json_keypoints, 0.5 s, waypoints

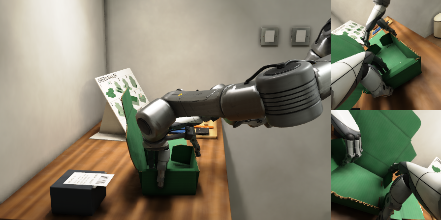R 651 -31 62, 18 0 -98, 98 -3 18, 104, tips 7 -25 126, 25 128 125, 7 132 124, -11 129 121. L 673 155 43, 0 0 -100, -15 99 0, 49, tips 13 -18 134, 25 -83 135, 6 -84 135, -11 -84 131. Base. Camera 538 1118 463, 12 -97 -22, -99 -13 -1
{"right": {"points": [629.2, -30.4, 179.9, 590.4, -29.1, 50.6, 711.9, -32.5, 73.3], "thumb": [7.0, -24.8, 125.9], "index": [24.7, 128.0, 124.6], "middle": [6.9, 131.5, 123.6], "ring": [-11.5, 128.8, 121.1]}, "left": {"points": [673.3, 155.3, 163.1, 668.1, 189.5, 43.2, 678.4, 121.1, 43.1], "thumb": [13.2, -18.0, 134.4], "index": [24.9, -83.3, 134.9], "middle": [6.3, -83.5, 135.0], "ring": [-11.4, -84.4, 131.1]}, "base": [0.0, 0.0, 0.000]}

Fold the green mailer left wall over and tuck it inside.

{"right": {"points": [625.5, -31.6, 174.2, 586.4, -30.3, 45.0, 708.0, -32.8, 67.3], "thumb": [7.2, -26.8, 125.4], "index": [24.6, 128.0, 124.6], "middle": [5.8, 125.1, 127.0], "ring": [-11.4, 128.5, 121.0]}, "left": {"points": [673.7, 155.0, 162.8, 668.4, 189.0, 42.8, 678.6, 121.1, 42.7], "thumb": [13.4, -18.1, 134.4], "index": [24.9, -82.8, 135.6], "middle": [6.3, -83.4, 135.5], "ring": [-11.3, -84.2, 131.9]}, "base": [0.0, -0.2, 0.000]}
